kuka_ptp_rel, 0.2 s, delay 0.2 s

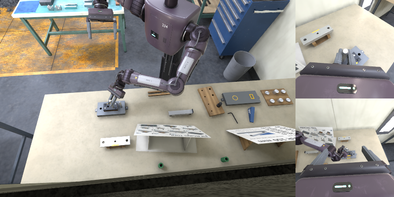R joints 130 66 -79 126 -71 19 -59, 451 -129 1414, 57 49 -65, 69 -72 6, 110. L joints 64 14 -88 86 -42 -69 -52, 596 -39 1010, 77 3 -64, 2 -100 -1, 15. Torso joints 861. Base. Camera 792 434 1922, -37 -29 -88, -64 77 2

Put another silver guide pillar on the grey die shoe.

R: PTP_REL {A1 -0.01, A2 0.05, A3 -0.01, A4 -0.01, A5 0.01, A6 0.02, A7 -0.05}
L: PTP_REL {A1 0.05, A2 -0.08, A3 -0.21, A4 -0.16, A5 0.19, A6 0.10, A7 -0.01}
L: GRIP(0.4)
